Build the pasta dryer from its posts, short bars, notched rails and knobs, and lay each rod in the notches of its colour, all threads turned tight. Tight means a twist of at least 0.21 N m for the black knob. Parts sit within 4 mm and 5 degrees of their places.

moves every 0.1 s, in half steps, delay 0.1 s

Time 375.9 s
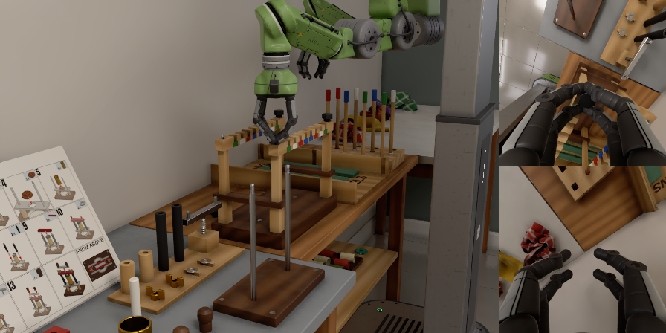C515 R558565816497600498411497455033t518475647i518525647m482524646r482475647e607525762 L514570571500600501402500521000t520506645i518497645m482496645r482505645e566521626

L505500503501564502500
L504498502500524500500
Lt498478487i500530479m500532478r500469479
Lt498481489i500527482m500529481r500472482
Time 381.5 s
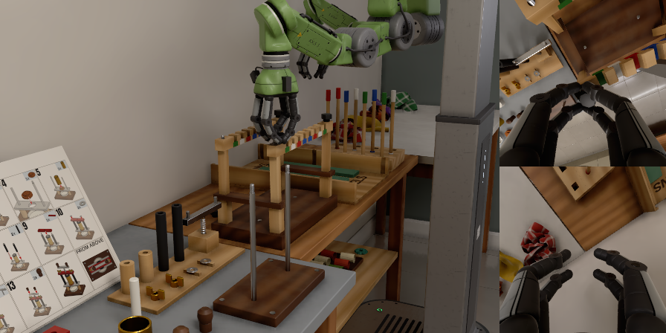C515 R558565816497600498411496455033t518475646i518525647m482524646r482475647e607525762 L514569571500600501590499543000t520505646i518489646m482494647r482508647e564526625

L502500499498612501500t498476485i500536477m500536475r500464475e500500500
L502500499500612500500t498476484i500536476m500537473r500463473e499500498
L503500500500612500500e499502498
L503498500501612502500i500534477
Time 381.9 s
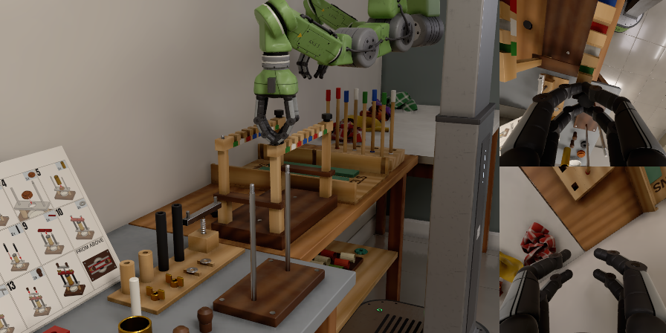C515 R558565816497600498411497455033t518475647i518525647m482524646r482475647e607526762 L514570571500600501593500464000t520503645i518494645m482497646r482506646e565526625

Re500498500 L503498500500612503500e500500500
L503498500500612503500e499504498
L503500500498612501500e499502498
L502498499500612500500e499498498
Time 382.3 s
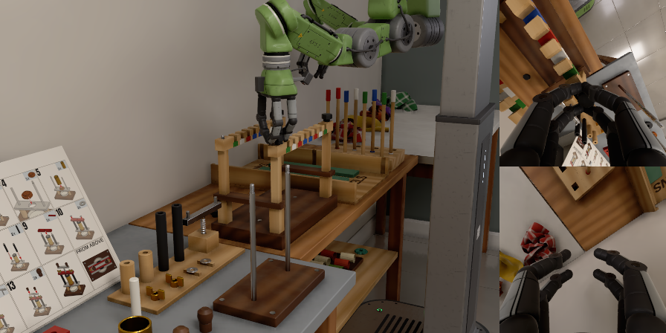C515 R558565816497600498411497455033t518475647i518525647m482524646r482475647e607526762 L514570571500600501538501407000t520503645i518494645m482497646r482506646e565526625

L502500499500612500500e499498498
L502498499500612503500e500500500
L503498500500612503500e500502500
L503498500498612501500e500500500
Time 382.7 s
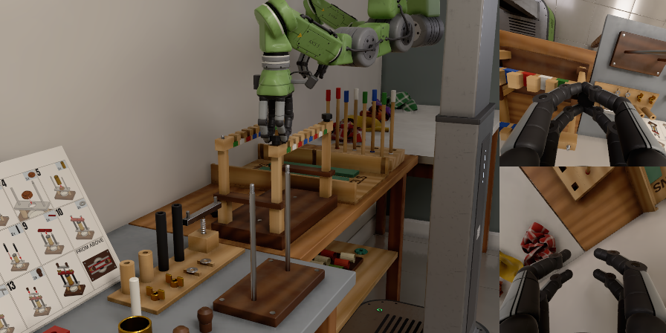C515 R558565816497600498411497455033t518475646i518525647m482524646r482475647e607525762 L514570571500600501458501409000t520503645i518494645m482497646r482506646e565526625

L503498500498612501500e500498500
L503498500501612502500e500500500
L503500500501612502500e499502498
L503500500498612501500e500500500
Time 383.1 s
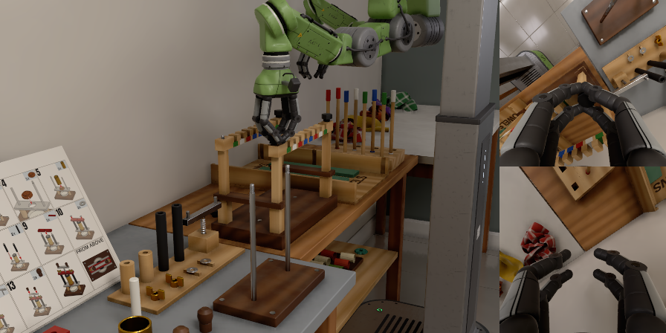C515 R558565816497600498411497455033t518475646i518525647m482524646r482475647e607525762 L514569571500600501405501468000t520503645i518494645m482497646r482506646e565525625

L503500500498614501500e501500502
L501498502501606502500e499502498
L503498500501566502500
L503498500500526500500
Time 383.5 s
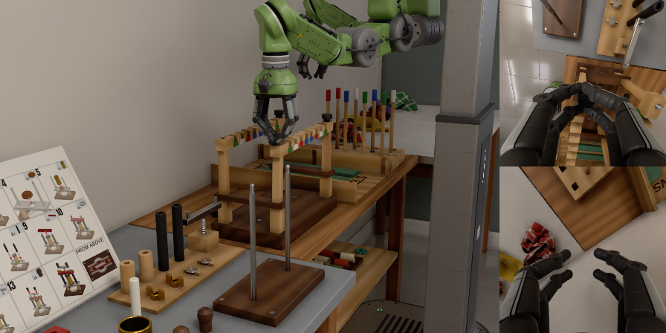C515 R558565816497600498411497455033t518475647i518525647m482524646r482475647e607525762 L514570571500600501410500543000t520503645i518494645m482497646r482506646e565526625

hold
hold
L503500500500542503500
Re500498500 L503500500500580503500e501500502
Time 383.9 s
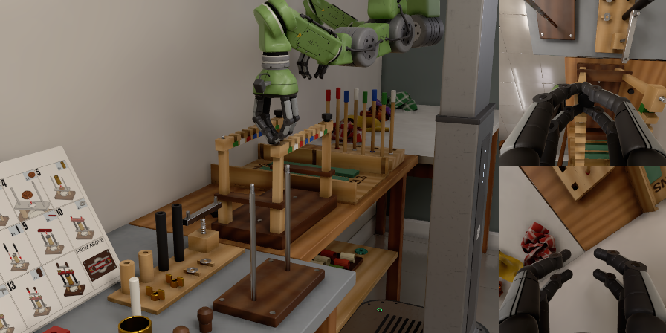C515 R558565816497600498411497455033t518475646i518525647m482524646r482475647e607525762 L514570571500600501413500550000t520503645i518494645m482497646r482506646e565525625

L503498500500564500500
L503498500
L503500500500504500500
hold
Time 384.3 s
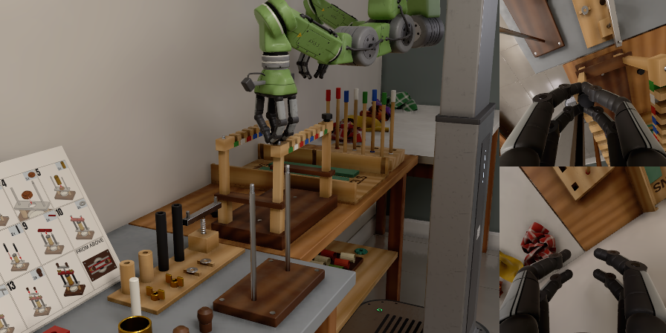C515 R558565816497600498411497455033t518475646i518525647m482524646r482475647e607525762 L514570571500600501437499577000t520503645i518494645m482497646r482506646e565525625

Lt499477485m500535474r500464474
Lt499486491i500524485m500524483r500474483
Lt499503498i500503497m500502496r500496495
L503498498500498500500t499516502i500488502m500485501r500512500
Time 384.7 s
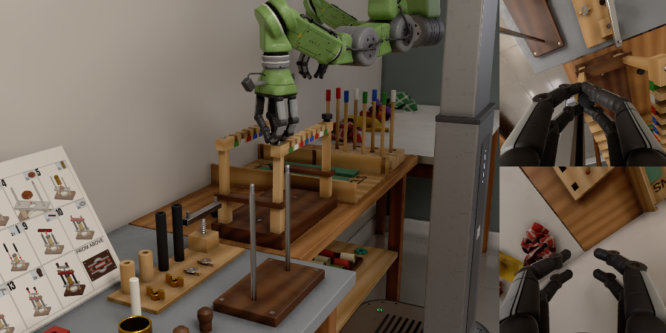C515 R558565816497600498411497455033t518475646i518525647m482524646r482475647e607525762 L514570571500600501437499577000t520504645i518494645m482496645r482506646e565525625

L502498499500494500500t499515502i500485502m500484502r500514501
L503498500500482500500t499513502m500486502r500514502
L503500500500464500500t498508501r500510501
L503500500500432500500r500507501
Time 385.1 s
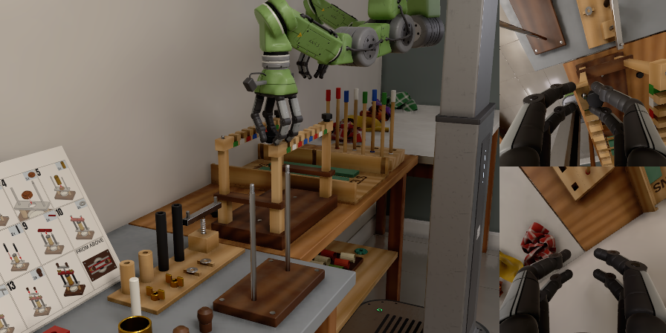C515 R558565816497600498411497455033t518475647i518525647m482524646r482475647e607525762 L514569571500600501430499571024t520521647i518481646m482481647r482520646e565525625

L503498500500406500500t498502500
L503498500500392500500
L502498499502388499500t499496499i500504499m500504499r500496499e499504498
L502500499502388499500t499491497i500510497m500510497r500489497
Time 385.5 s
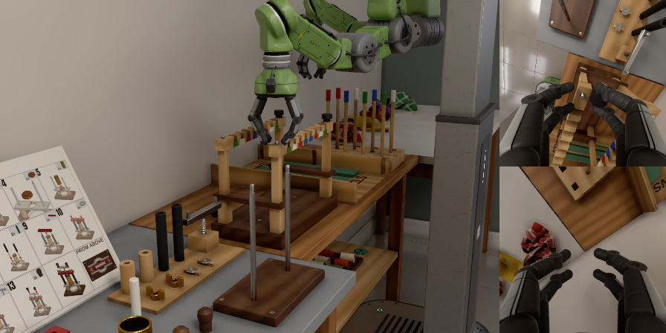C515 R558565816497600498411497455033t518475646i518525647m482524646r482475647e607525762 L514570571500600501401500511029t519524647i518480646m482480647r482524647e564529624

L502500499500390497500t499487496i500515495m500515495r500483495e497500500
L503500500499390498500e497502500
L501498502499388498500t499496499i500503499m500503499r500495498e500498500
L501500502500388500500t499502501i500496502m500495502r500503501e499500498
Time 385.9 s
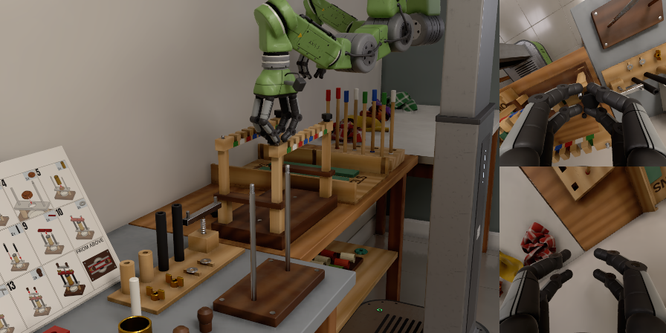C515 R558565816497600498411497455033t518475647i518525647m482524646r482475647e607525762 L514570571500600501424501436003t519512643i518493642m482493642r482508642e564529624

L503498500500390500500t499504502i500493503m500493503r500506503e499496498
L503498500502388499500t499504502i500493503m500493503r500507503e499498498
L503498500502388499500t499503501i500494502m500494502r500506502e499500498
L502500499500388500500i500495501r500505501e499500498
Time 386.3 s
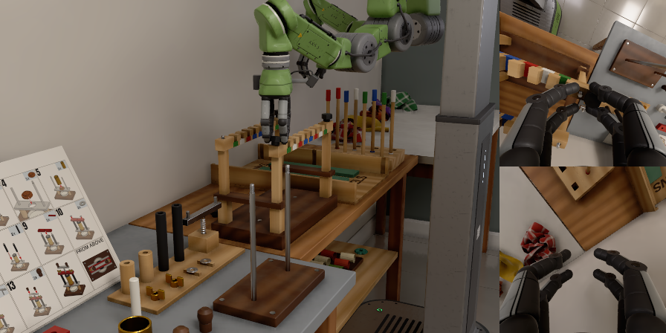C515 R558565816497600498411497455033t518475646i518525647m482524646r482475647e607525762 L514570571500600501495501400015t519517646i518486645m482486645r482513645e564529624

L502498499499390498500t499501500m500497500r500504501e499500498
L503498500500390497500m500498500r500504501e499502498
L503498500500388500500t499500500i500498500m500498500e499500498
L503498500500388500500t499500500e500498500
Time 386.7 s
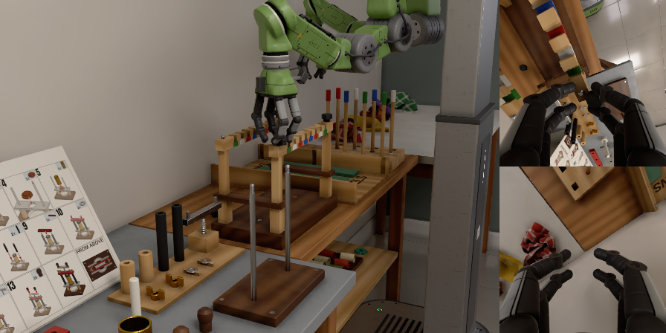C515 R558565816497600498411497455033t518475646i518525647m482524646r482475647e607525762 L514570571500600501569501427021t519519646i518482646m482483646r482516645e564529624

L503498500500388500500e500498500
L503500500500390500500e499500498
L502500499500390500500e499502498
L503500500502388499500t499500500r500502501e499500498
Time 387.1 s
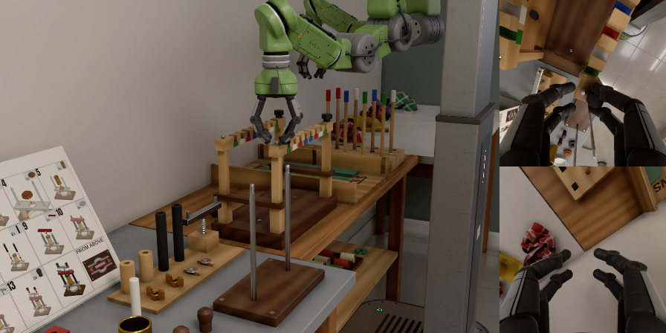C515 R558565816497600498411497455033t518475646i518525647m482524646r482475647e607525762 L514570571500600501600500499023t520520646i518481646m482482646r482517646e564529624

L503498500502388499500t499496500i500504500m500504500r500498500e499498498
L501498502500388500500t499491498i500510498m500510498r500491498e499498498
L500500500499388498500t499485495i500520493m500520493r500483494e499502498
L500500500499388498500t499481491i500527487m500527487r500475488e499502498
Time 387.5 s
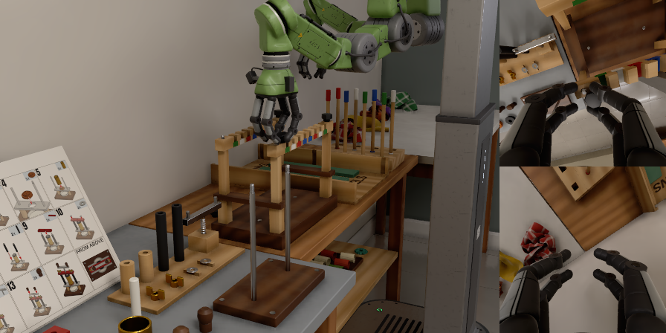C515 R558565816497600498411497455033t518475647i518525647m482524646r482475647e607525762 L514570571500600501569499573011t520515646i518487645m482488645r482512645e564529624

L503498500500396500500t499481491i500526486m500526486r500476487
L503498500500434500500t499480490i500524486m500527484r500473484
Lt499480489i500523486m500527483r500472483
L500500497500500500500t499505503i500489506m500493505r500505504
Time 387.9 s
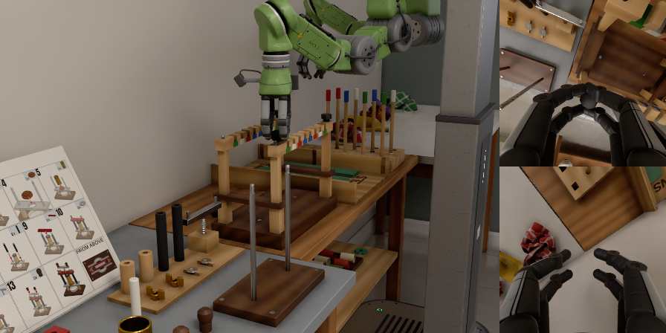C515 R558565816497600498411496455033t518475646i518525647m482524646r482475647e607525762 L514569571500600501516499599000t520508644i518499641m482497642r482507643e564530624

L502502499500514500500t499501503m500497505r500502504
L502500499500552500500r500501503
L503502500501590502500t499497501m500503501r500497501
L503502500501612502500t499495500r500496500
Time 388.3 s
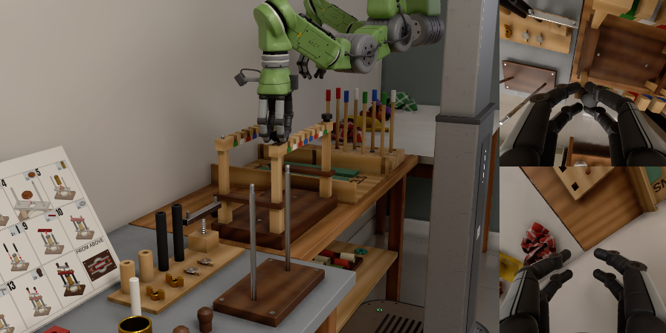C515 R558565816497600498411496455033t518475646i518525647m482524646r482475647e607525762 L514569571500600501540499592005t520509647i518489646m482493647r482509647e564529624

L503502498500616503500t499497498i500505498m500506497r500495498
L503502498498616501500t499486493i500521491m500521489r500480490
L500502497498616501500t498478487i500533481m500533478r500467479e501492502
L500502497500616500500t498476485i500534477m500537473r500463474e499500498
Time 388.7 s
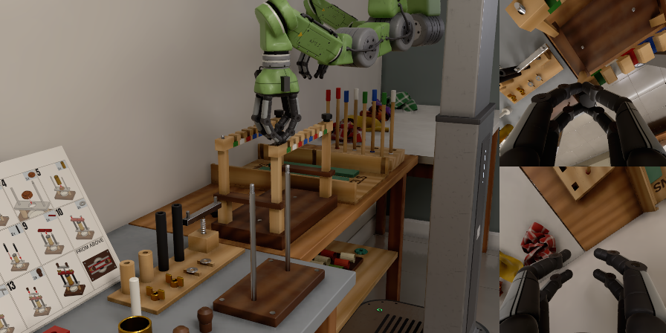C515 R558565816497600498411496455033t518475646i518525647m482524646r482475647e607525762 L514569571500600501594500533000t520504645i518494645m482497646r482507646e565526625

L502502499501616502500e499502498
L502500499501614502500e501502502
L503500500498614501500e501502502
L503500500498614501500e501500502
